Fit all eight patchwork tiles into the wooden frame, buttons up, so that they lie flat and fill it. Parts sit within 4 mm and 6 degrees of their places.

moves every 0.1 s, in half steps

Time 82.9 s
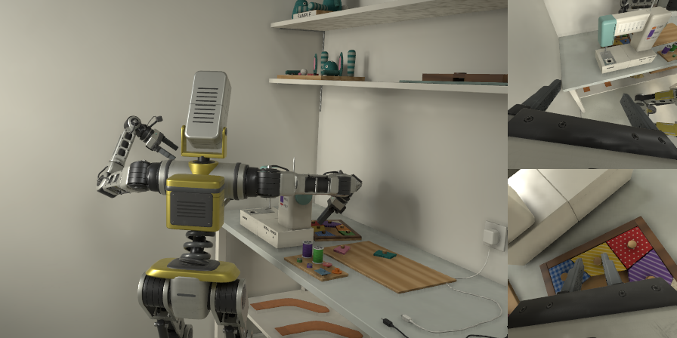C510 R573649790440580504507500600033e581595721 L419584812580557517504523403110e361609759

R524472419499488496500
R528476403499486494505
R527482397501484494500
R529490393501484494500
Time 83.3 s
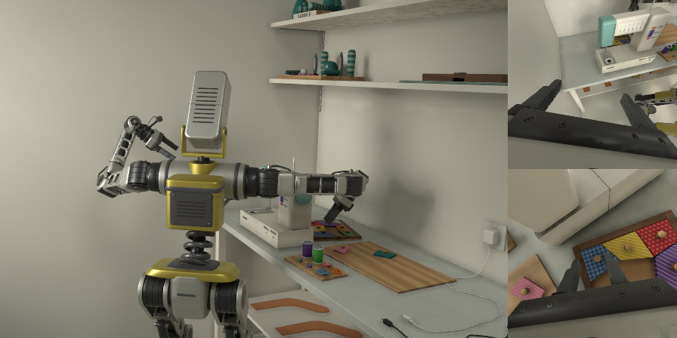C510 R579644770443582499497499600044e588591702 L419584812580557517504523403110e361609759

R530496391499484492500
R530500391499484492500
R530504391499484494500
R529510399501484494500
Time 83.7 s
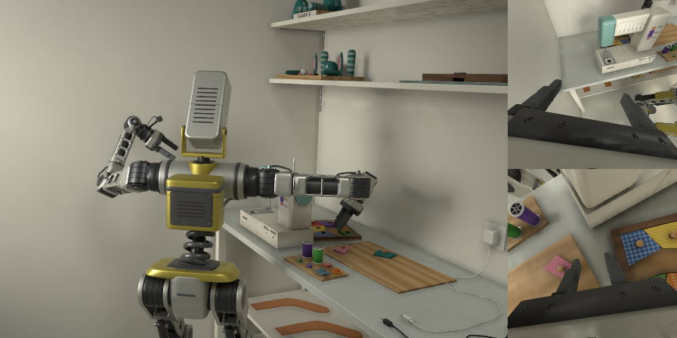C510 R585644746449586492485500599044e589589682 L419584812580557517504523403110e361609759

R525514409501486494500
R520516428501490496500
R515516452500492498500
R508512475e498504484
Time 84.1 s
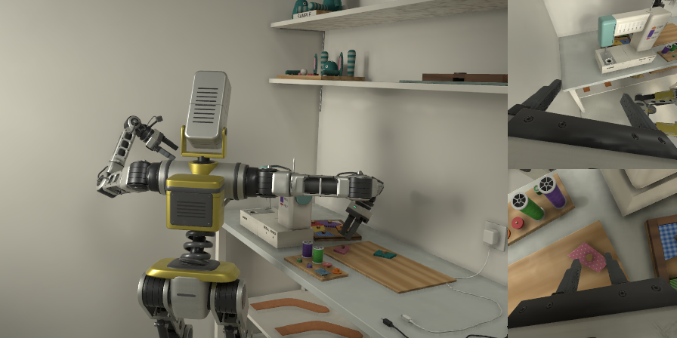C510 R590647730453587489476499597044e587586670 L419584812580557517504523403110e361609759

R503506490
hold
hold
hold
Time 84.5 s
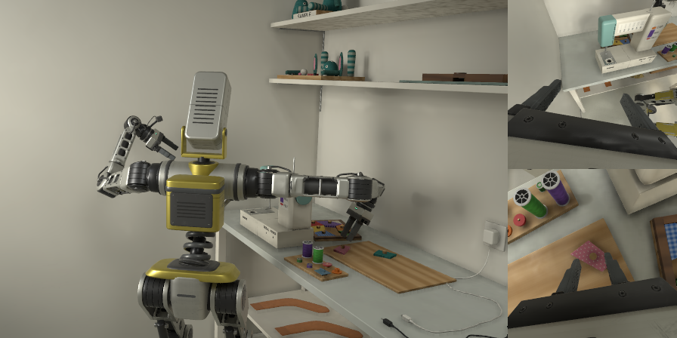C510 R590648728453587489476499597044e587587670 L419584812580557517504523403110e361609760

R492510499498500498500
R484522498
R484530496
R490532497
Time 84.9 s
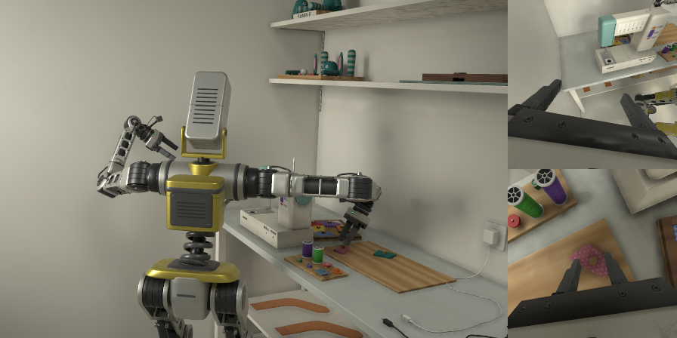C510 R587653728454588488476500597044e587587669 L419584812580557517504523403110e361609760

R494526499
R498516500
R500506500
hold
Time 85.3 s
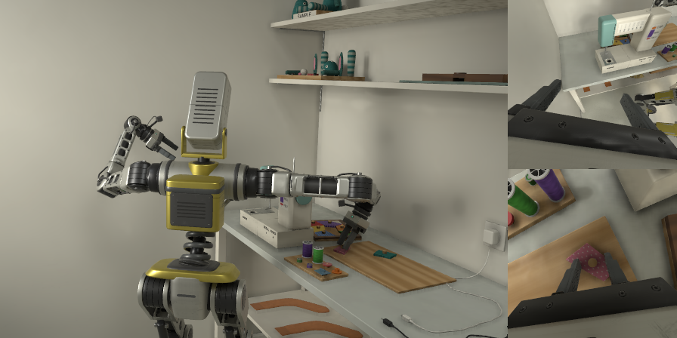C510 R587656728454588488476500597044e587587670 L419584812580557517504523403110e361609760

R500500500500500500460
R500500500500500500460
R500500500500500500465
hold
hold
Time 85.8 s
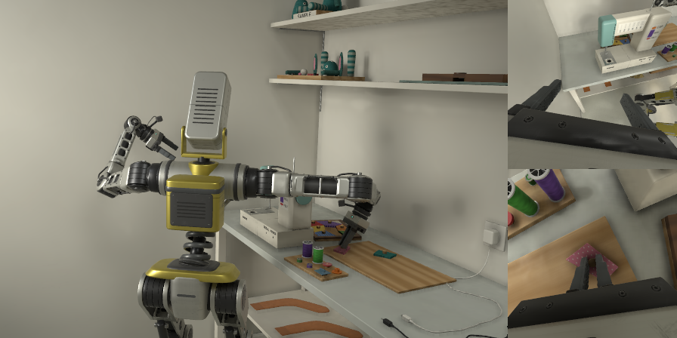C510 R587656728454588488476500597014e587587670 L419584812580557517504523403110e361609760

R500496500
R500488500
R500480500
R500474500
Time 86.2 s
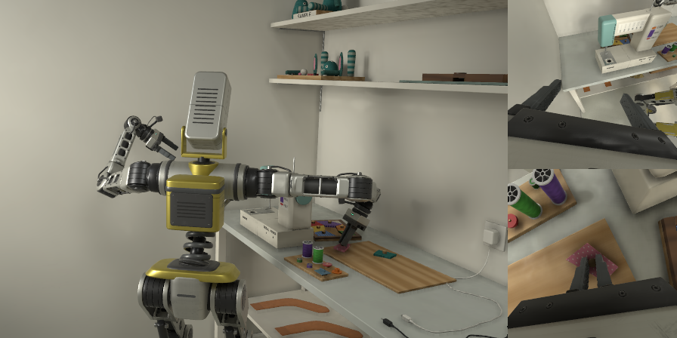C510 R587653728454588488476500597014e587587669 L419584812580557517504523403110e361609760

R500474500
R500478500
R500488500
R500496500
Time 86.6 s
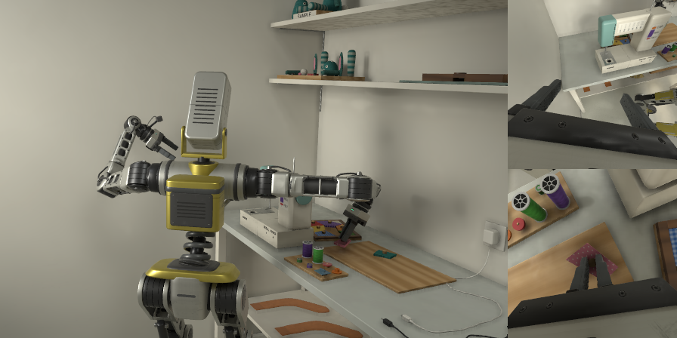C510 R587649728454588488476500597014e587587668 L419584812580557517504523403110e361609760

hold
hold
R499496504500506500500
R501490510500514500500
R499486520500526500500
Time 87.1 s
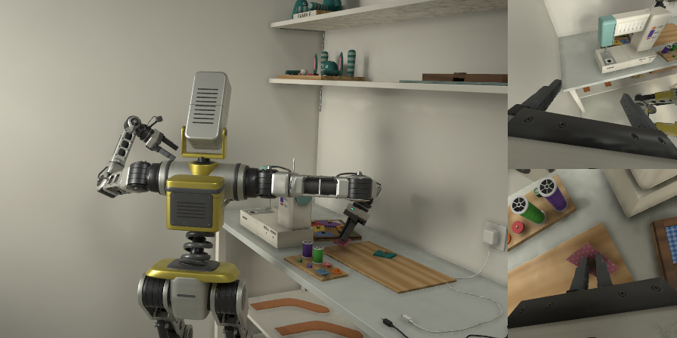C510 R587648729453588490481500598014e587587668 L419584812580557517504523403110e361609760

R500484528500536500500
R501484535500544500500
R500484540500550500500
R500486544500554500500e497506492 Le500500498
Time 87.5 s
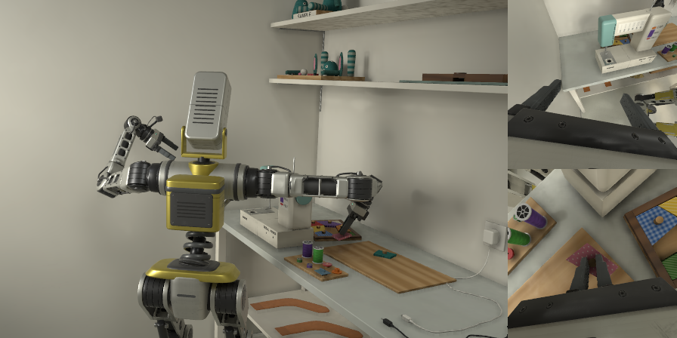C510 R587644736452588506513501599014e587586667 L419584812580557517504523403110e361609760

R502490545500554500500
R501494547502552500500
R502496545500552500500
R501496547500552500500
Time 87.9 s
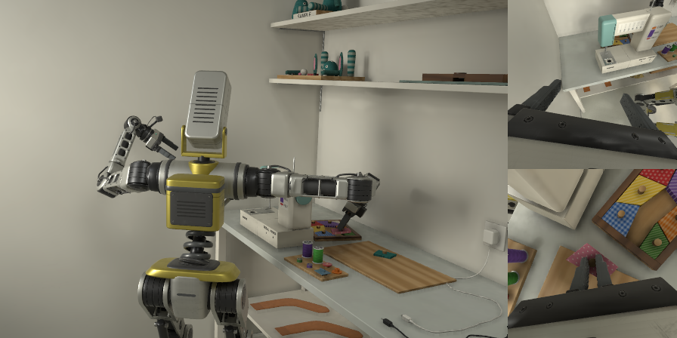C510 R587643746459588524551501586014e586587665 L419584812580557517504523403110e361609759

R503496547502552500500
R504498545502552500500
R504500545500554500500
R502502545500554500500
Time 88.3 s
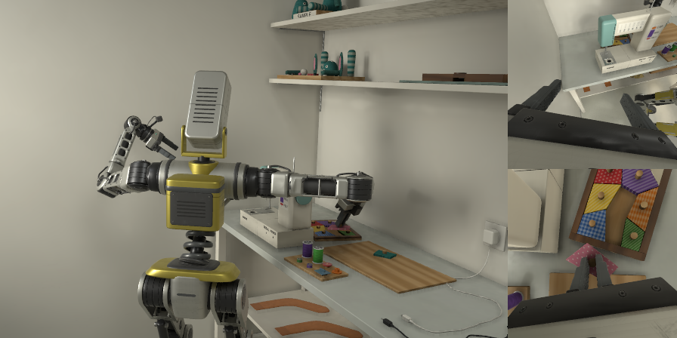C510 R588642756471588539581500559014e586586666 L419584812580557517504523403110e361609759

R502502545500552500500
R504504543500552500500
R504506543500552500500
R504508543500554500500
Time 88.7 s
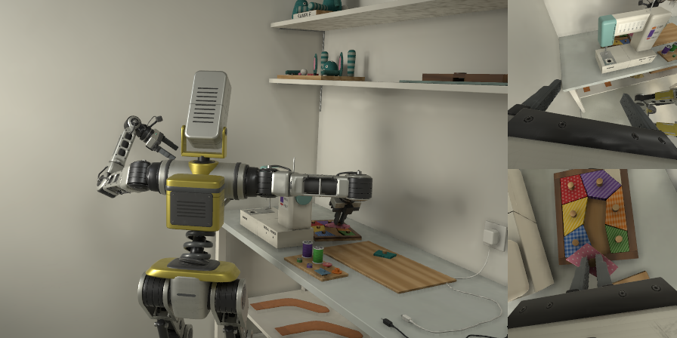C510 R589643766489588547597500523014e587586669 L419584812580557517504523403110e361609759

R504510543502554500500
R504514541502554500500
R503516539500552500500
R503518533500548500500
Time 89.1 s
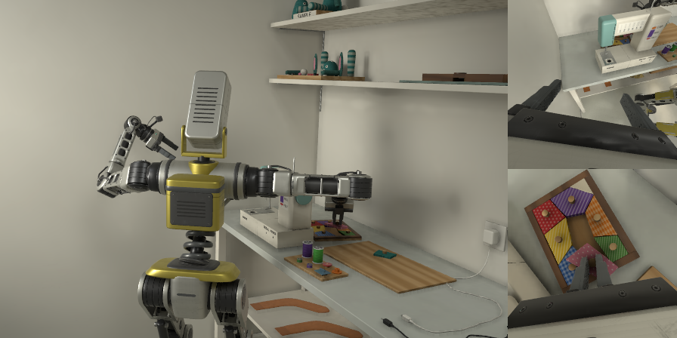C510 R590646775508587548599500483014e589588678 L419584812580557517504523403110e361609759

R504520527500542500500
R504516517500532500500
R501510510500520500500
hold
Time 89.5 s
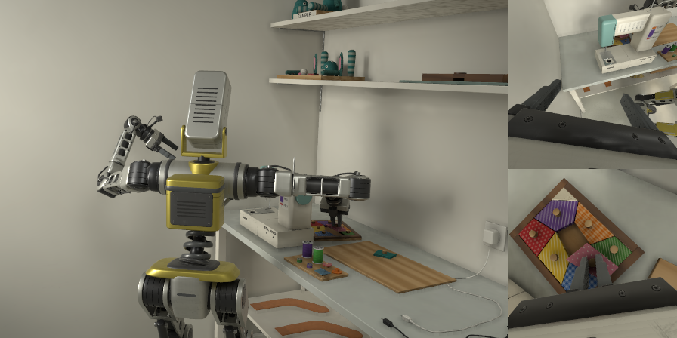C510 R590649780519587545592500460014e589590685 L419584812580557517504523403110e361609759

R500502500500502500500
hold
hold
R500506498500502502500
R502514498
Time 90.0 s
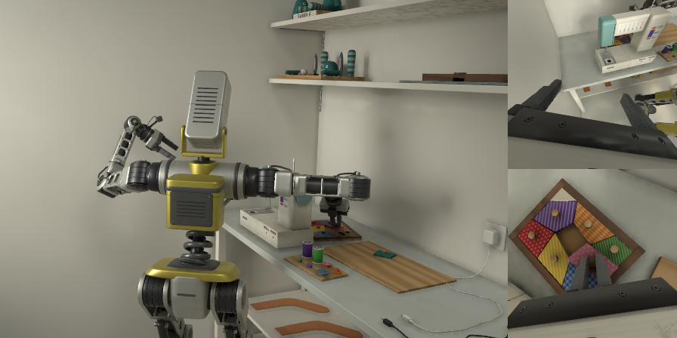C510 R590650780520587544591500459014e589590685 L419584812580557517504523403110e361609759

R502516498
R500514498
R498512500
R500510500
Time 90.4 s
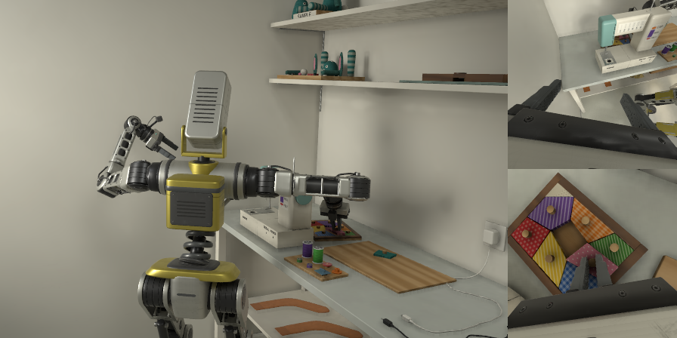C510 R590653779519588544591501458014e589590685 L419584812580557517504523403110e361609759

R500510498
R500508498
R500506500
R500506500
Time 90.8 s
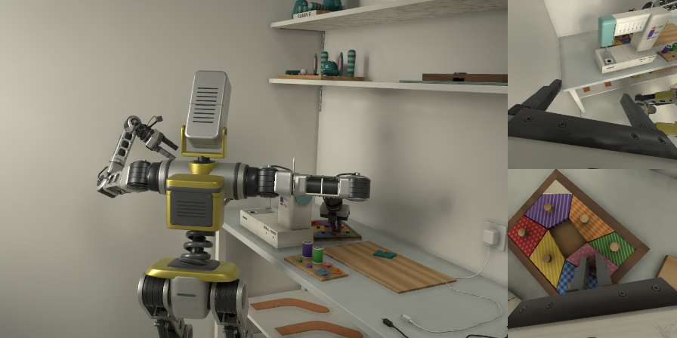C510 R591655779520588544591501458014e589590685 L419584812580557517504523403110e361609759

hold
R500502500
hold
R500502500
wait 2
R500502500500500500516
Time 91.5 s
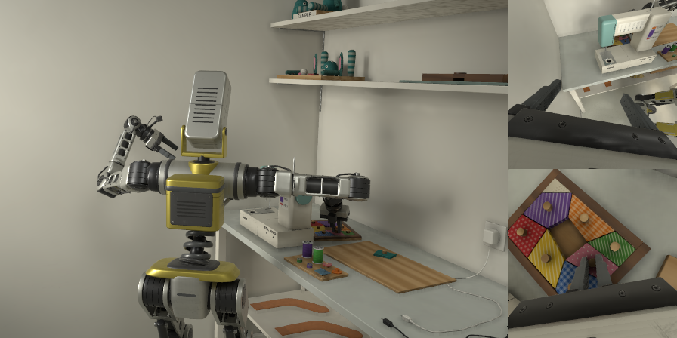C510 R590656779520588544591500458014e589590685 L419584812580557517504523403110e361609759

hold
hold
R500500500
R500498500
R500494500
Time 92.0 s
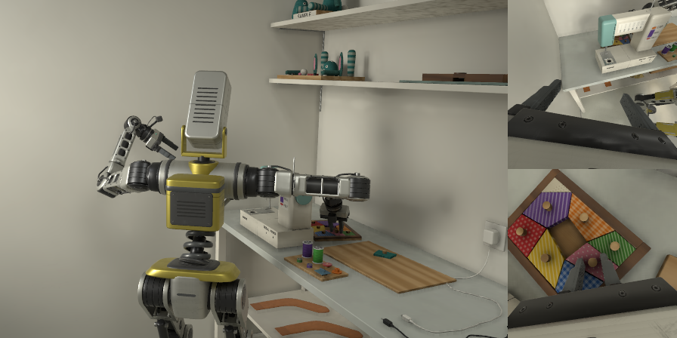C510 R590656779520588544591500458030e589590685 L419584812580557517504523403110e361609759

R500484500
R499476496
R505470493500506500500
R518466490502518498500
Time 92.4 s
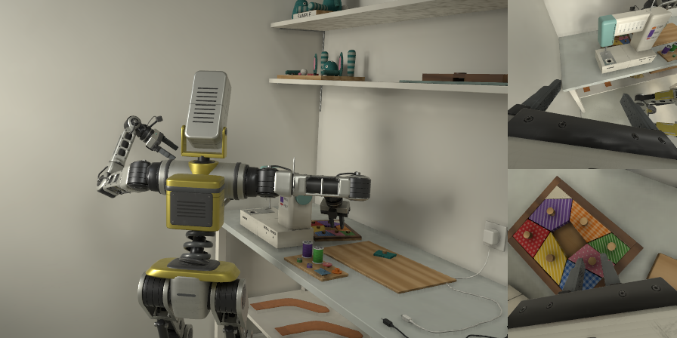C510 R591650778522587544589500455030e589590684 L419584812580557517504523403110e361609759

R531462480507530497505
R543458466509538495500
R551458453509546493505
R551464441509548491500
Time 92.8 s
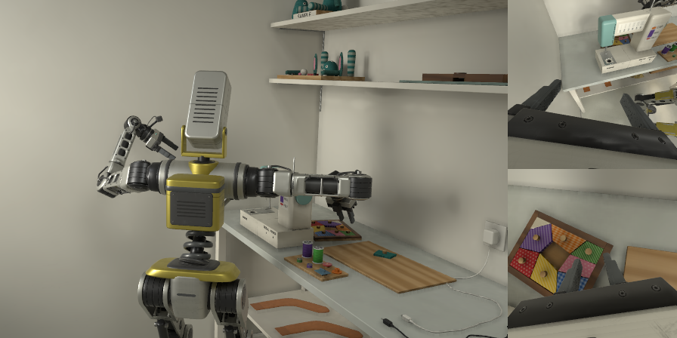C510 R601641769538583540571501430040e589587677 L419584812580557517504523403110e361609759

R548472432508550489503e494498459 Le500500500
R547480428506550489500
R543486427505550491500
R541492425505550491500
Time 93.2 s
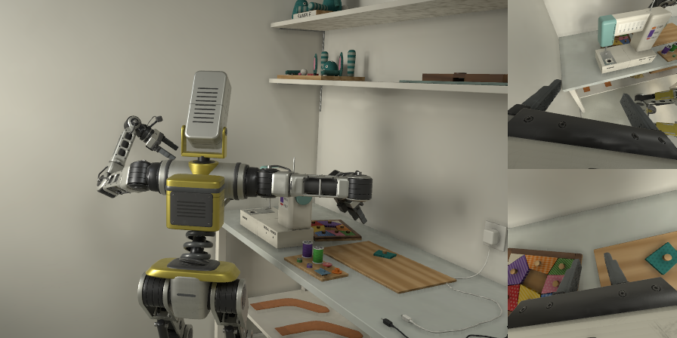C510 R611637753557578526540500408043e587586669 L419584812580557517504523403110e361609759

R537496424504550488500
R533502424502550488500
R533508426502550486500
R531512426500550486500
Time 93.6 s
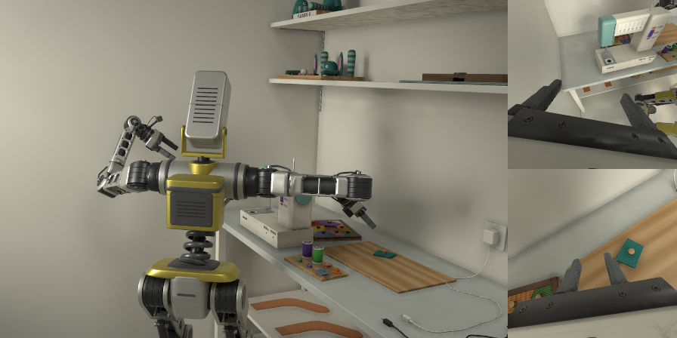C510 R618638737570571503503500400043e586585665 L419584812580557517504523403110e361609759

R527516425500550488500
R523522426497550490500
R517528436497548490500
R512532447495542489500
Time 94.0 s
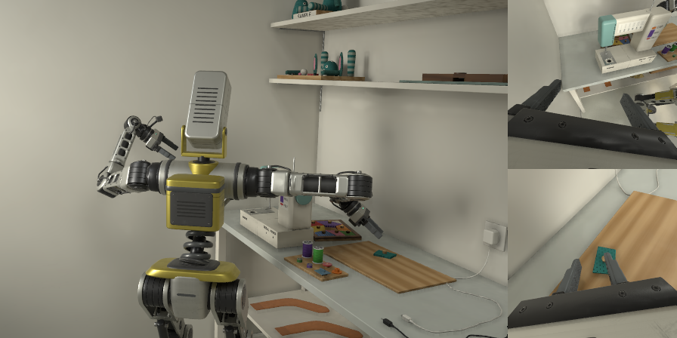C510 R623643722572565475467501406043e586585666 L419584812580557517504523403110e361609759

R508528461497534492500
R504522474497524495500
R500514486498512498500
hold
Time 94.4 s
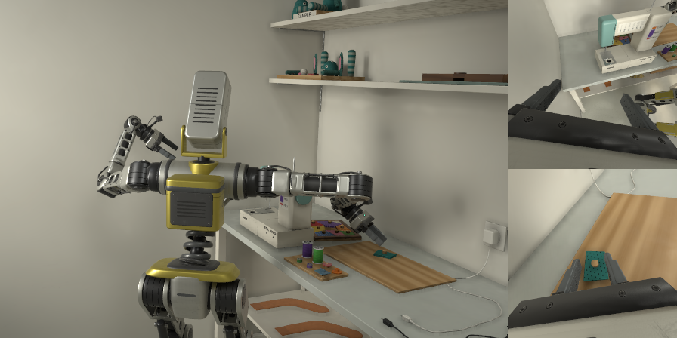C510 R623647716570562463453500412043e587586670 L419584812580557517504523403110e361609759

R500500500500502500500
hold
hold
R509510495
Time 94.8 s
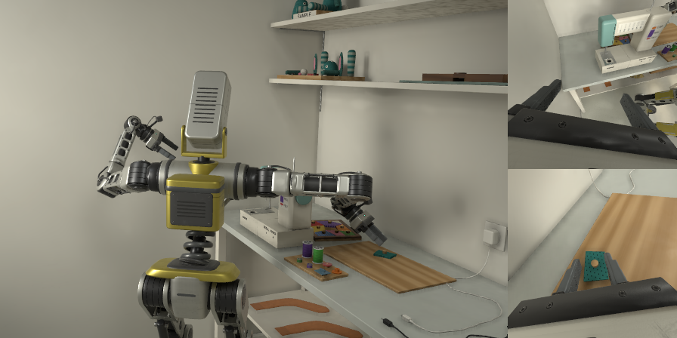C510 R624647717569562463453500412043e587586670 L419584812580557517504523403110e361609759

R515522492
R515530492
R511532495
R507526497500498502500
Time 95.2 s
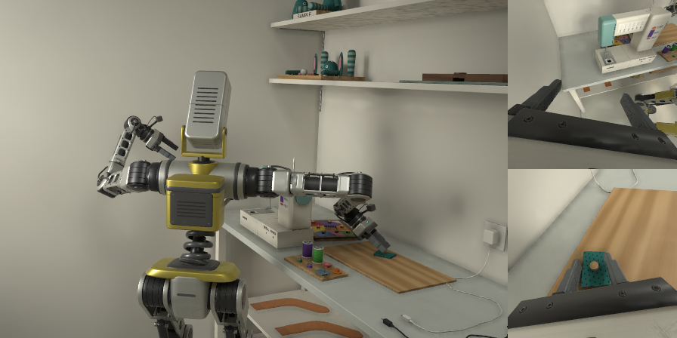C510 R627654715569562463453500412043e588587671 L419584812580557517504523403110e361609759

R502516498
R500506500500500500500
hold
hold
R500500500500500500460
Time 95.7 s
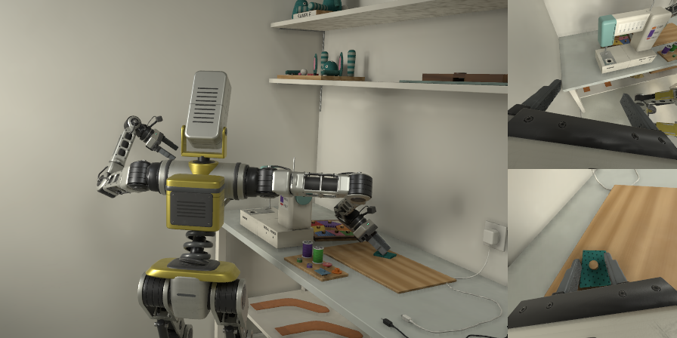C510 R627655715569562463453500412043e588587672 L419584812580557517504523403110e361609759

R500500500500500500460
R500500500500500500460
R500500500500500500485
hold
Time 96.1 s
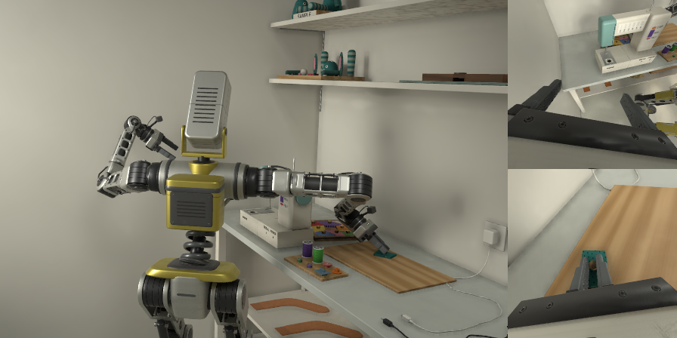C510 R627655715569562463453500412014e588587672 L419584812580557517504523403110e361609759

R500496500
R500490500
R500480500
R500474500
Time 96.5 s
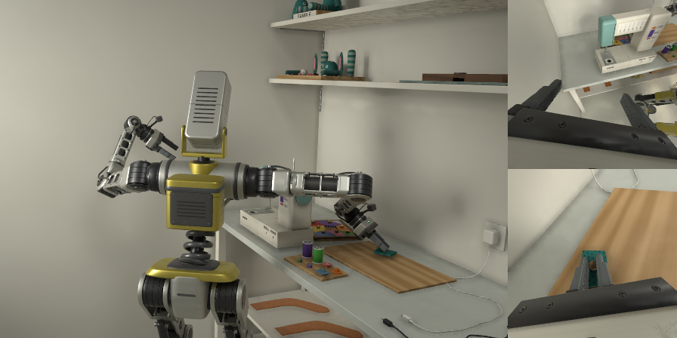C510 R627652715569562463453500412014e588586671 L419584812580557517504523403110e361609759

R500474500
R500478500
R500486500
hold
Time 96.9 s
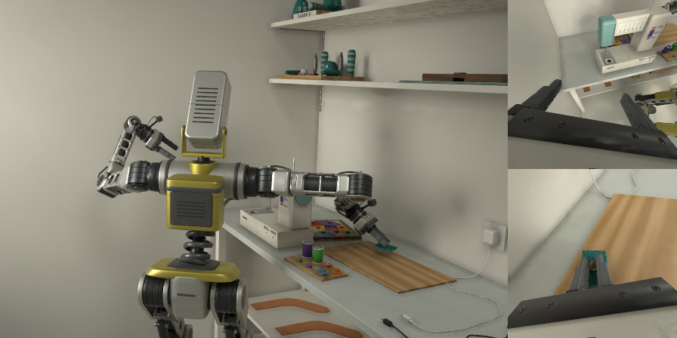C510 R627648715569562463453500412014e587586669 L419584812580557517504523403110e361609759

hold
hold
R501496506500494500500e501506490
R502490512500486500500
R503482525500474500500
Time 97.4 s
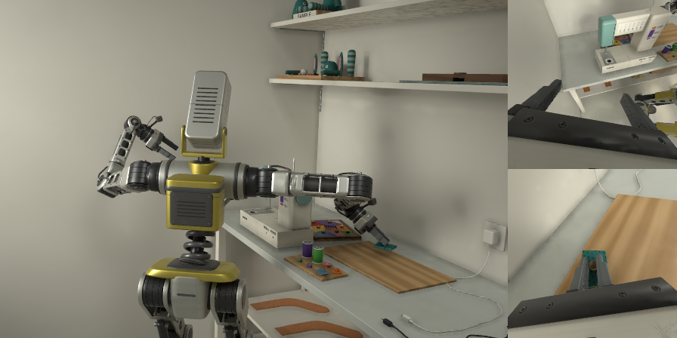C510 R627647716571562467457500410014e587586668 L419584812580557517504523403110e361609759

R503478535500464500500
R499476546500458500500
R498474556500452500500
R495478562500448500500
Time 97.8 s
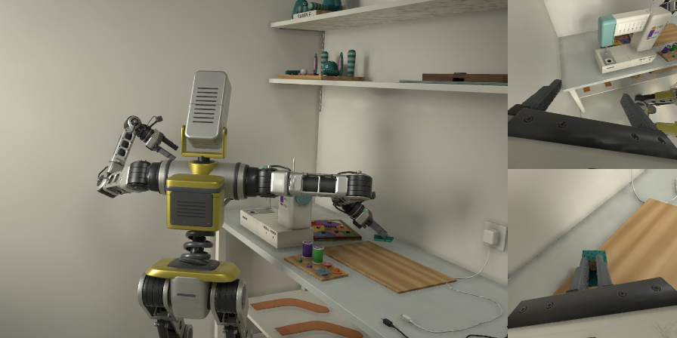C510 R627642726578562490487499401014e585585663 L419584812580557517504523403110e361609759

R491480565500448500500
R488482569500450500500
R486486571502448500500
R482490572502448500500
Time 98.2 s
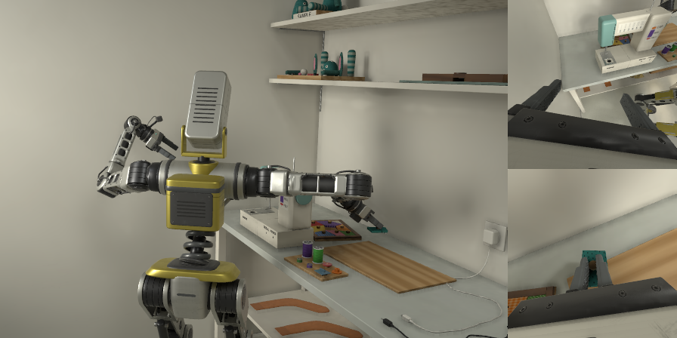C510 R625638741576562521527500404014e584583661 L419584812580557517504523403110e361609759

R479490574500450500500
R477492576500450500500
R473494577502448500500
R469498578502448500500
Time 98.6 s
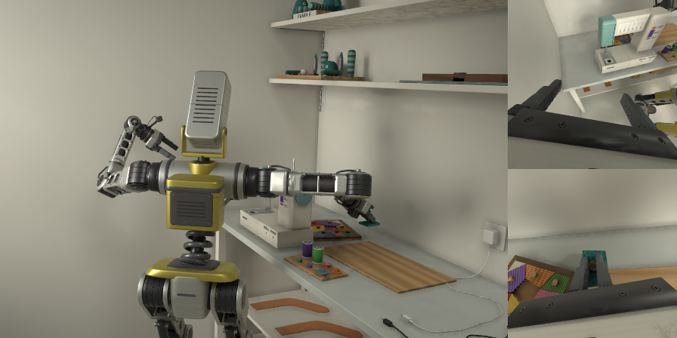C510 R620636758562562548561500421014e585583662 L419584812580557517504523403110e361609759

R466500580500448500500
R462504581500450500500
R458508581500450500500
R452512582500448500500
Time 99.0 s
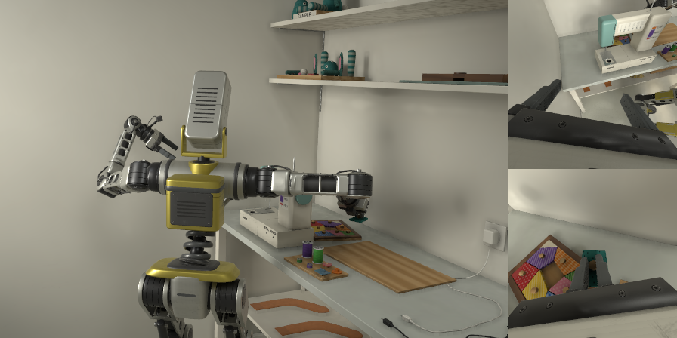C510 R611637776539562568587500450014e587585669 L419584812580557517504523403110e361609759

R446516581500448500500
R439522576502448500500
R432530569502450498500
R432534555500456498500
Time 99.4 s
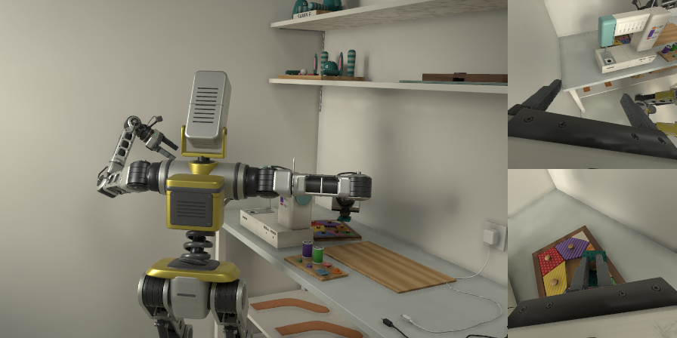C510 R598642793510561578599500487014e589589680 L419584812580557517504523403110e361609759

R436536537500462500500
R451530519500470500500
R467522505500482500500
R484510502500492500500
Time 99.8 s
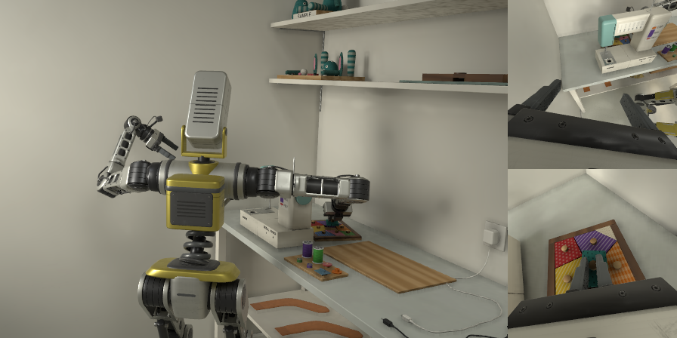C510 R587649798493561579600500509014e589592687 L419584812580557517504523403110e361609759

hold
hold
R500508498
R500514498498500498500
